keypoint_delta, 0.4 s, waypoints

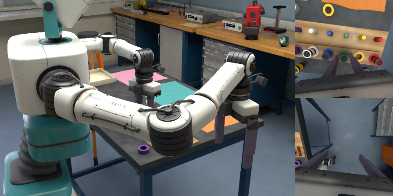R 232 513 829, 0 100 0, 35 0 -94, 128. L -19 602 1210, 0 100 0, 73 0 -68, 46. Base. Camera 628, -1 39 92, 100 2 0

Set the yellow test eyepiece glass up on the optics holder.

R500500500 L498448501500499501501499501 B500500500
